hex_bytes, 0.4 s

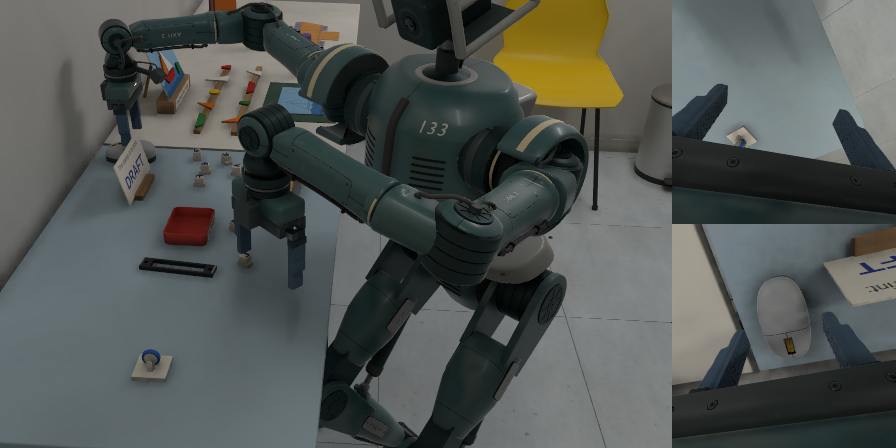R -421 740 1591, 5 100 -1, -4 0 -100, 76. L -81 658 981, 0 100 0, 67 0 -74, 110. Base. Camera 1585, 1 52 86, 100 -3 0

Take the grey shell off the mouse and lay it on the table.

7B480488E7FC8098015D1800800800800800800000800800800
